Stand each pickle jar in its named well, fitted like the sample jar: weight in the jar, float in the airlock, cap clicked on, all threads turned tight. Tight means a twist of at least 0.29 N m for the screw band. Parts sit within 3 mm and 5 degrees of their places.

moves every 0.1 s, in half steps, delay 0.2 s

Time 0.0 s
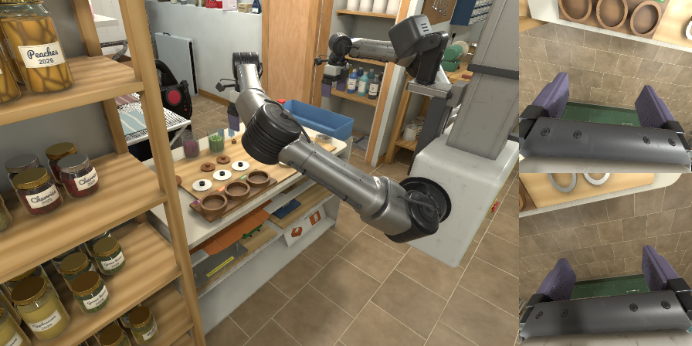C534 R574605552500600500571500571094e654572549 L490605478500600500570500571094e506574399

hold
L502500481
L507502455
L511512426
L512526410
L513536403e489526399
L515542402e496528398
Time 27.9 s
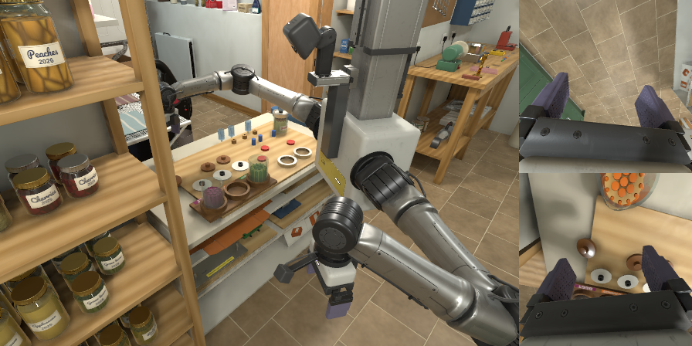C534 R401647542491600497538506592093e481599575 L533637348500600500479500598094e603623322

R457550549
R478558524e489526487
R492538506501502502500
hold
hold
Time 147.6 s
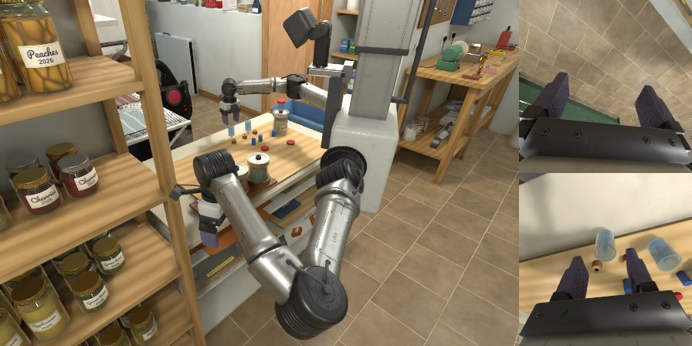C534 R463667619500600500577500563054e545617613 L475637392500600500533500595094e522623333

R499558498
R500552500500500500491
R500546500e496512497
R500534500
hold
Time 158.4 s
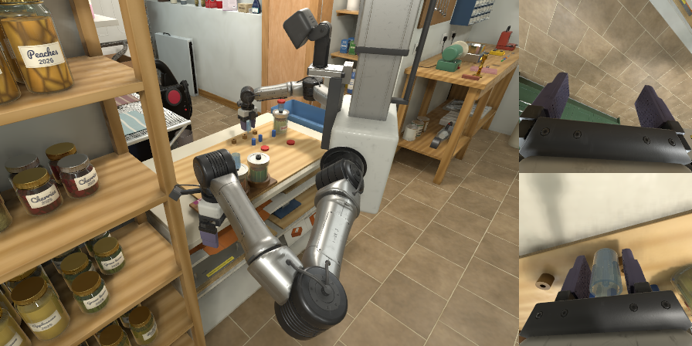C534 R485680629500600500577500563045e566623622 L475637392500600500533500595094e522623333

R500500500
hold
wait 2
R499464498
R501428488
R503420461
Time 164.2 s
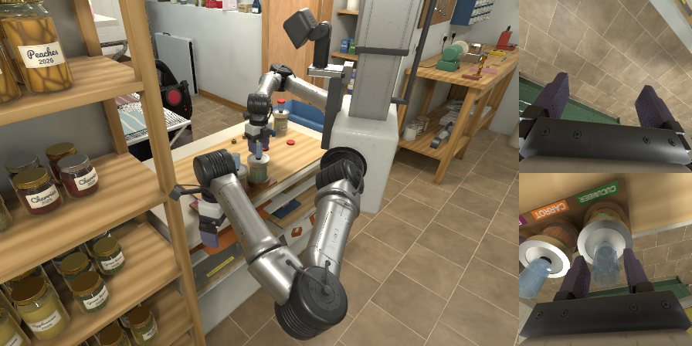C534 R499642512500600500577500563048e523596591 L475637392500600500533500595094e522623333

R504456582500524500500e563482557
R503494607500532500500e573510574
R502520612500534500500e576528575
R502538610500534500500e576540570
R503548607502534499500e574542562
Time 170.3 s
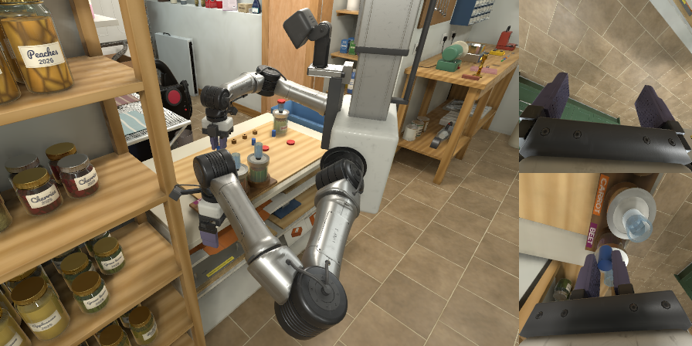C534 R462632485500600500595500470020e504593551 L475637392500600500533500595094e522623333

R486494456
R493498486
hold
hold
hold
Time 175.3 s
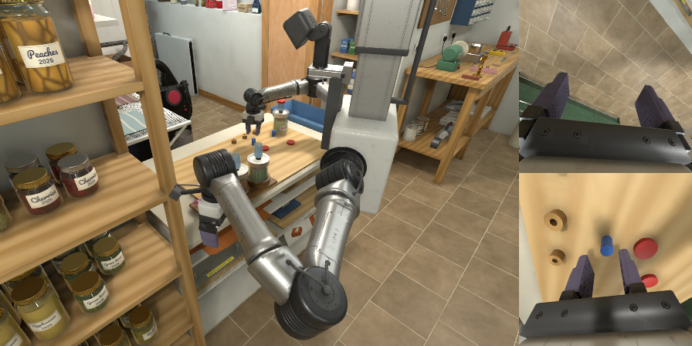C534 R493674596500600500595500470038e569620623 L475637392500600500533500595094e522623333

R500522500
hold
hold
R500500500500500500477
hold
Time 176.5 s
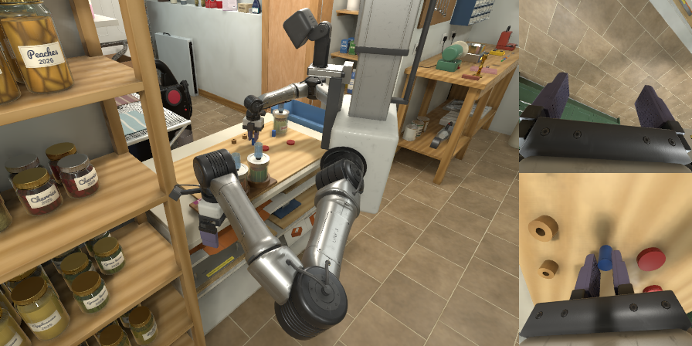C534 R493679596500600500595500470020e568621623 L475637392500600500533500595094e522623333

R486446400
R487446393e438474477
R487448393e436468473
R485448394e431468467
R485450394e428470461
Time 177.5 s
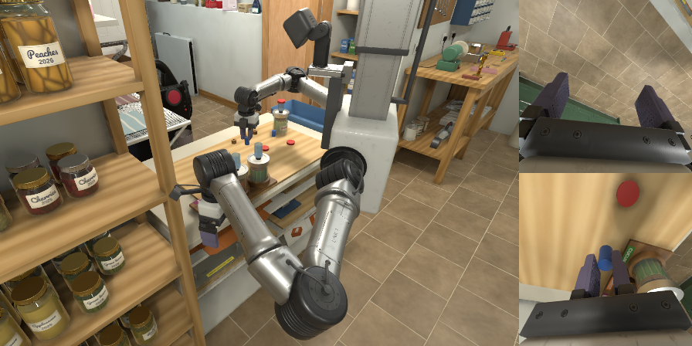C534 R486651545500600500595500470020e536606606 L475637392500600500533500595094e522623333

R487448393
R485448394e442454421
R485450394
R486452392
R487460393
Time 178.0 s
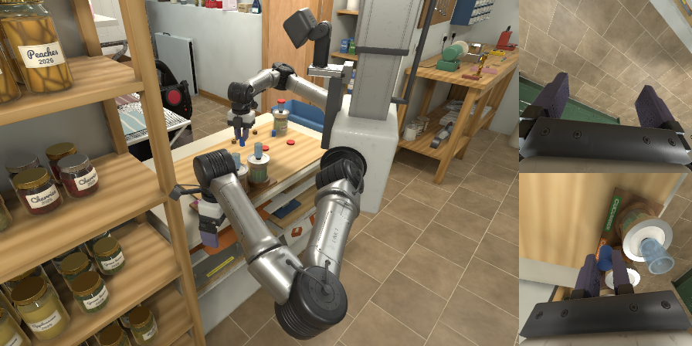C534 R482638517500600500595500470020e520595586 L475637392500600500533500595094e522623333

R487472402
R489484417
R495494452
R499498483
hold
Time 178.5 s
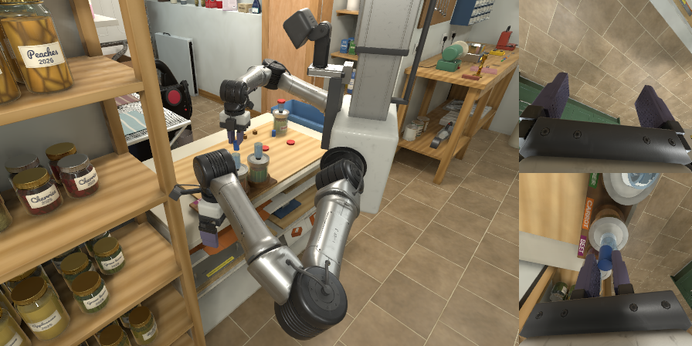C534 R478630493500600500595500470020e510590567 L475637392500600500533500595094e522623333

hold
R498524501
R498546501
R498556501
R500544500500500500511
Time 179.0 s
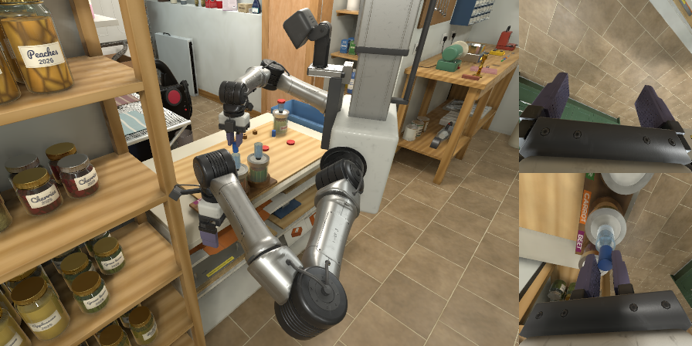C534 R478633492500600500595500470020e509593567 L475637392500600500533500595094e522623333

R500526500
hold
R500500500
hold
hold
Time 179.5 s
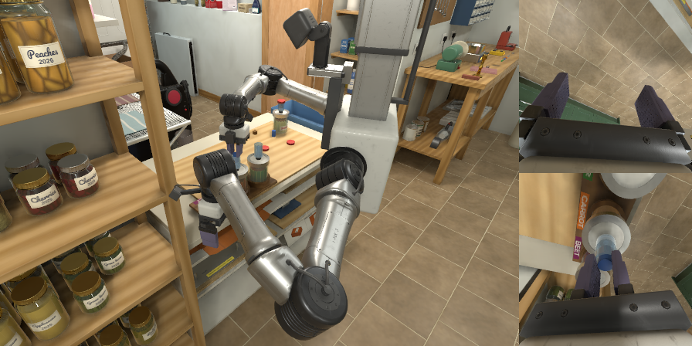C534 R478640492500600500595500470020e509596568 L475637392500600500533500595094e522623333

hold
hold
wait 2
R504466518500502500507
R513438540502504499500
R523446576504504498500
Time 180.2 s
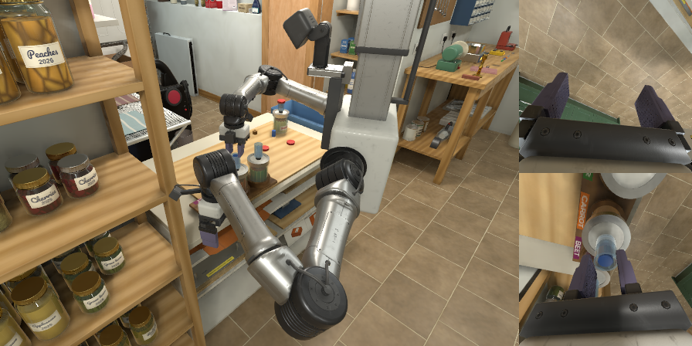C534 R478640492500600500595500470031e509595569 L475637392500600500533500595094e522623333

R530480601507506497500
R535502614507508497500e558496590
R535508616507508497500
R536510618507508497500
R537514615507508497500
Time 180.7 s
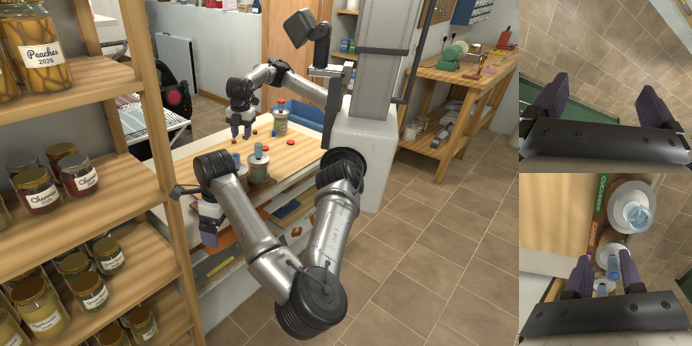C534 R485632515502600504593500464038e522592588 L475637392500600500533500595094e522623333

R536520613507508497500
R535524614509508496500
R535524614509508496500e578522567
R535524614507508497500e585518561
R536524613507508497500
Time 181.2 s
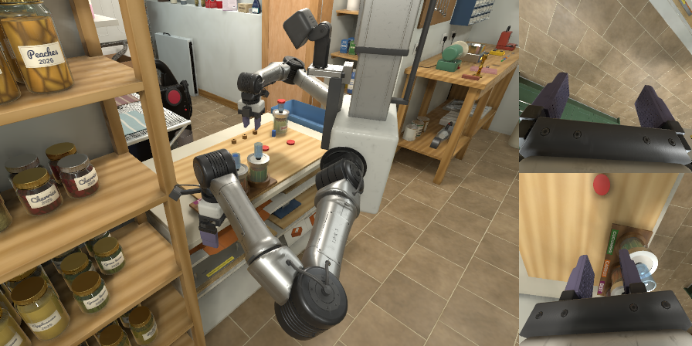C534 R494636544505599510591500458038e541597608 L475637392500600500533500595094e522623333

R536526613507508497500
R536526612507508497500
R535526614507508497500
R535524614507508497500
R535524614507508497500e580522524
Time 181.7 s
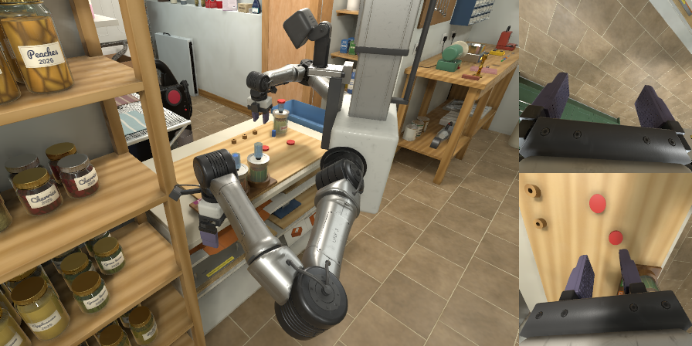C534 R504643574508598515588500452038e564605620 L475637392500600500533500595094e522623333

R535524614507508497500e577518518
R534524612507506497500
R535530610506506495500
R532542604506506495500
R525568581505506497500
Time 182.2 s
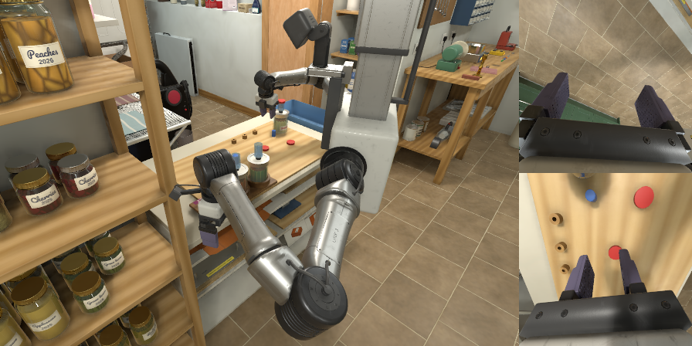C534 R513649603513597520584500446038e583611625 L475637392500600500533500595094e522623333

R516588552504504500500
R508588525
R500568509502500499500
R498538501
hold
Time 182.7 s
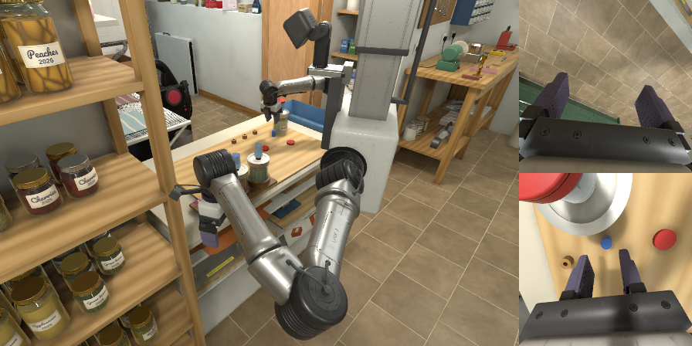C534 R518668618515596522582500443038e590618626 L475637392500600500533500595094e522623333

hold
hold
R499522498
R498542496500500500494
R500548496e493506499
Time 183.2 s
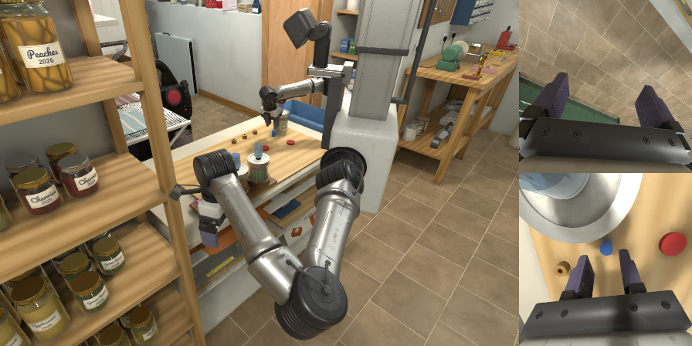C534 R517672618516596523582500443038e589619626 L475637392500600500533500595094e522623333

R501538497e493502499
R500522500
hold
hold
R500500500500500500477
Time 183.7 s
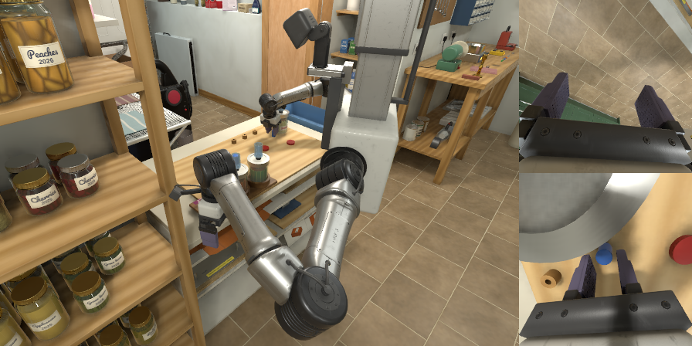C534 R518680618516596523582500443032e588620626 L475637392500600500533500595094e522623333

hold
hold
hold
hold
hold
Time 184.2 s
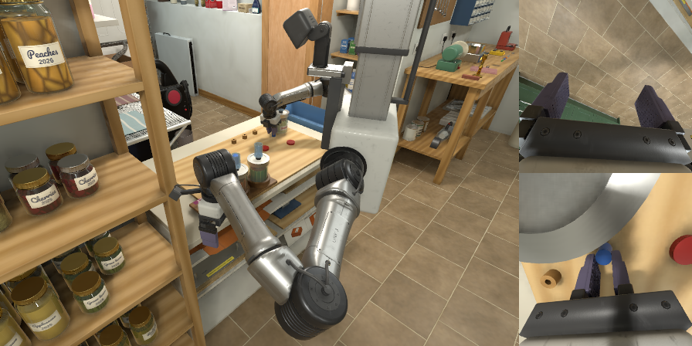C534 R518680618516596523582500443019e588620626 L475637392500600500533500595094e522623333

R500462500
R500424500
R498398501
R499394498
R498392487500498500500
R496398473500492500500
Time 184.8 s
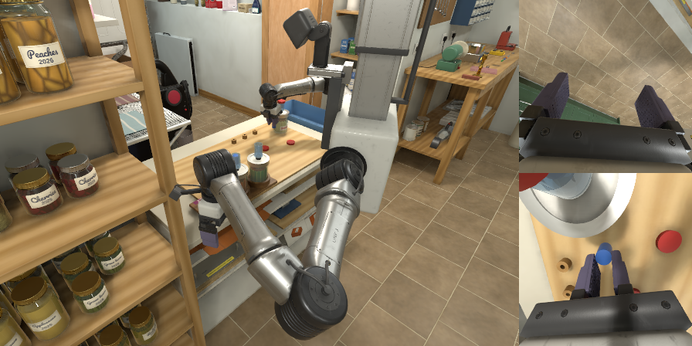C534 R517662617515596523582500443019e590616626 L475637392500600500533500595094e522623333

R492418446500482500500e478464495
R486440420500474500500e466464494
R484462401499468498500e452470492
R483476395499466498500
R481480391500466500500
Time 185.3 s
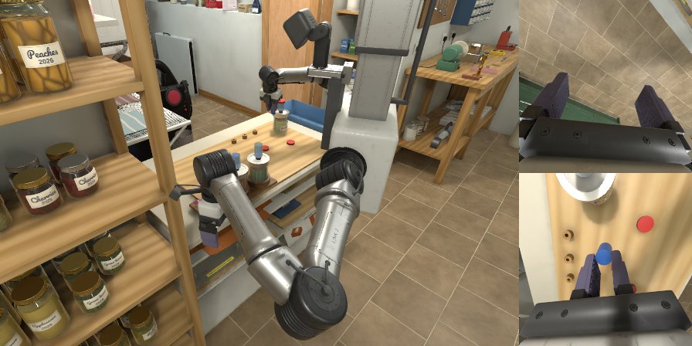C534 R515643602511596525591500458019e583608625 L475637392500600500533500595094e522623333

R483482391500466500500e434466483
R483482391499466498500e431450476
R481480391499466498500e425450469
R481480391498466501500e423458464
R481482391498466501500e421464460
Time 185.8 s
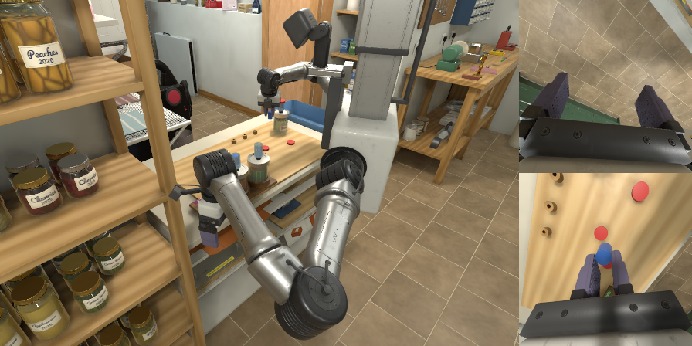C534 R511637574504596528599500488019e566598620 L475637392500600500533500595094e522623333

R483480391498464501500e419460452
R483480391500464500500
R482482389499466498500
R481482390497466499500
R481480391498466501500
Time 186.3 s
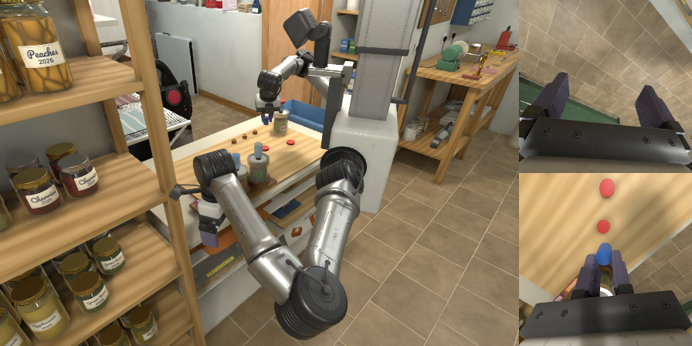C534 R506632546495596528598500519019e545588607 L475637392500600500533500595094e522623333

R481480391498466501500e430468423
R483484391500464500500
R482490393500466500500
R487506413500472500500
R490520438498480501500
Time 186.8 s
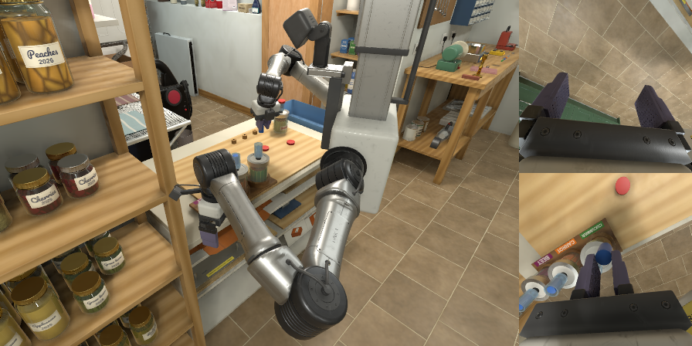C534 R502628518487596525588500548019e526581586 L475637392500600500533500595094e522623333

R496518469
hold
hold
hold
R498522501
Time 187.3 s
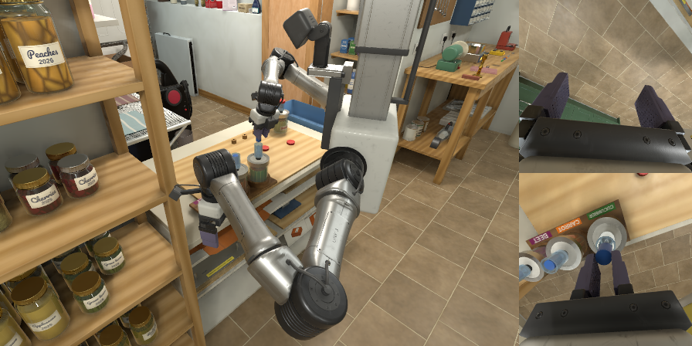C534 R501630510484596523583500555019e521582580 L475637392500600500533500595094e522623333

R496542502
R498550501e489522501
R500540500500500500512
R500524500
hold
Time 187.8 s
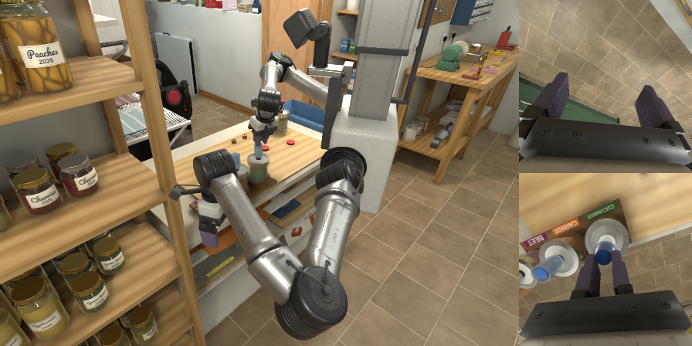C534 R500639510484596523583500555019e519587580 L475637392500600500533500595094e522623333

hold
hold
hold
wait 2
R502464513499498498528
R502432528
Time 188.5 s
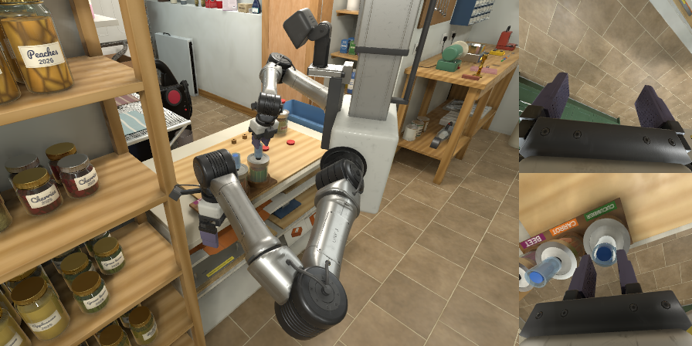C534 R500640510484596523583500555031e518587580 L475637392500600500533500595094e522623333

R507436561496498497500
R509466589494496496500
R512494605493494495500e578528598
R516512608495494494500e582536594
R522532602495494494500e583546586
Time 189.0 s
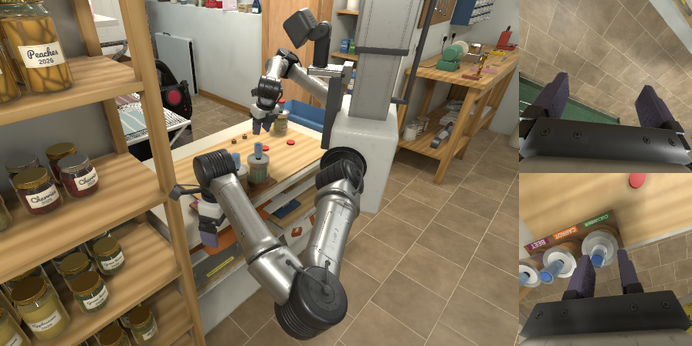C534 R501629524486597519582501558043e532587596 L475637392500600500533500595094e522623333

R528548595494494496500
R531556592494494496500
R531556592495494494500
R534556590495496494500
R538556588496496495500
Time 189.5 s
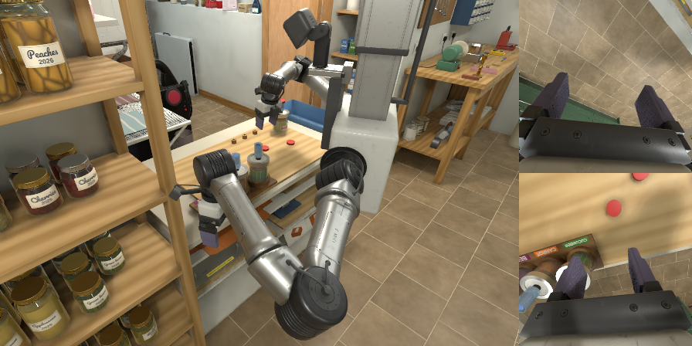C534 R508639550489599513578501562059e555601616 L475637392500600500533500595094e522623333

R543556586496494495500e612546540
R547554584495494494500e614538530
R549554583495494494500
R550556582495496494500
R556556580496496495500
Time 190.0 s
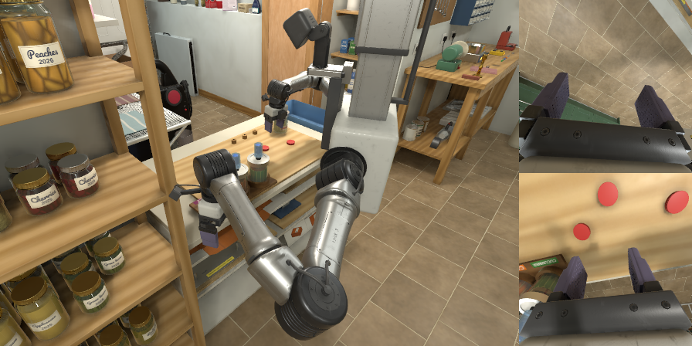C534 R519654572494600507575500566059e583613626 L475637392500600500533500595094e522623333

R559554578496494495500
R563554576496494495500
R561554573495496494500
R553550559496496495500
R539544544496496497500
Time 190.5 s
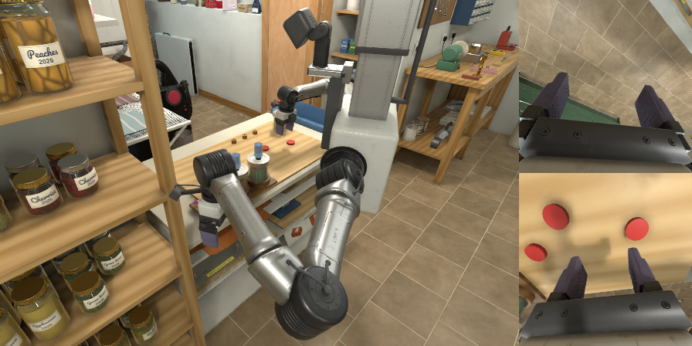C534 R534668592498600502572500570059e612621624 L475637392500600500533500595094e522623333

R519526522
R506510508
hold
hold
R498526501
